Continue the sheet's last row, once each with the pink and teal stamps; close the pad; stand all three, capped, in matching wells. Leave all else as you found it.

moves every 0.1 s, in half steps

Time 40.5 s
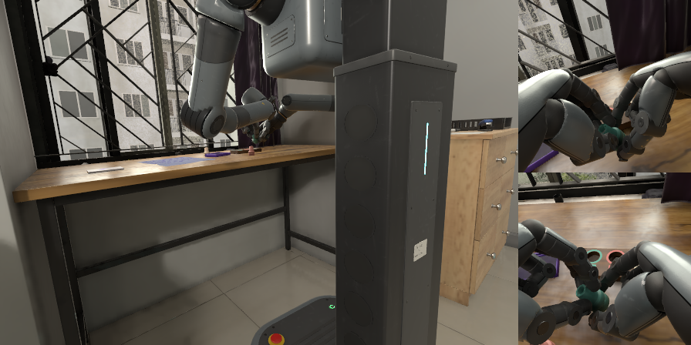C509 R498507537450575457450516585011t516528624i525568625m506544575r487540566e612474490 L496501533523586545559525423008t516465623i525442624m506440625r486457556e466487410

Rt502514496i499483495m500500497r500500497
Rt502520493i498477492
Rm500500497r500500497
Rt503520493i498478492m500500497r500500497 L500498498
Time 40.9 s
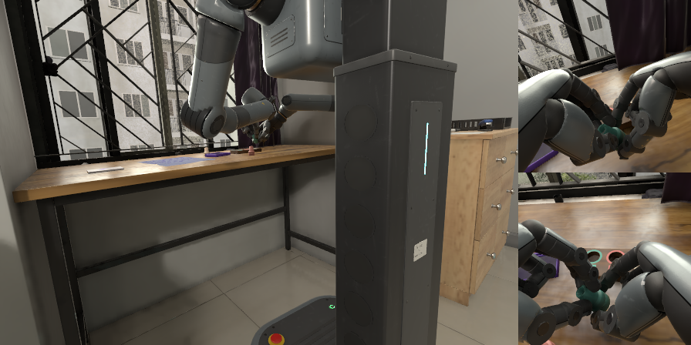C509 R498507537450575457450516585008t515530623i525565625m506544572r487540564e612474490 L496501533523586545559525423008t516465623i524442624m506440625r486457556e466487410

Rm500500497r500500497 L498496498
Rm500500497r500500497 L496492496
L494488496
Rm500500497r500501497 L494488496
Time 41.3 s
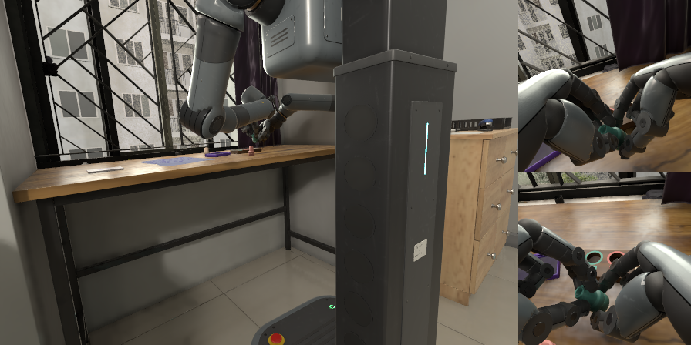C509 R497506537450575457450516585008t516529623i525564625m506544568r487540560e612474490 L496500532523586545559525423008t516465623i524442624m506440625r486457556e466487410

R502504500500500498500 L494486496
L494486496
Rt504521493m500500497r500501498 L494484496
L494480494
